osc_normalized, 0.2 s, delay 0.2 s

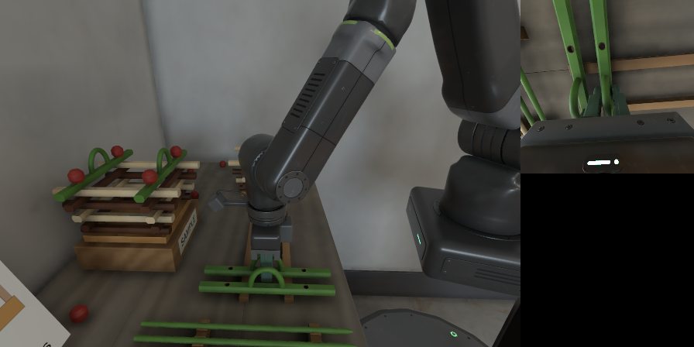R 455 229 25, 0 0 -100, 29 -96 0, 17. Base. Camera 331 597 397, 31 -86 -40, -94 -34 -1

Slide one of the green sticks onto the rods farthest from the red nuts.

[-0.003, -0.012, 0.100, 0.000, 0.000, 0.000, 0.84, 0.000, 0.000, 0.000]
